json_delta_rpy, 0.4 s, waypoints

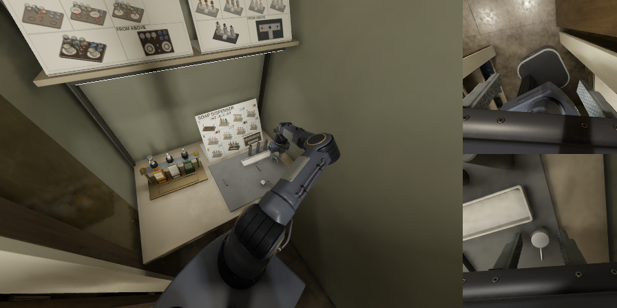R 274 -711 33, 0 1 -100, -52 -85 -1, 50. L 168 384 391, 0 0 -100, 82 -57 0, 110. Base. Head -45 48. Camera 25 -58 779, 47 -47 -75, -71 -70 0

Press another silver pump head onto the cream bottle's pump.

{"right": {"position": {"x": -0.3, "y": -0.2, "z": 0.6}, "rotation": {"roll": 0.0, "pitch": -0.1, "yaw": 0.0}, "grip": 0.10}, "left": {"position": {"x": 0.0, "y": -0.2, "z": 0.1}, "rotation": {"roll": -0.1, "pitch": 0.1, "yaw": 0.0}}, "base": {"forward": 0.0, "left": -0.1, "turn_left": 0.0}}
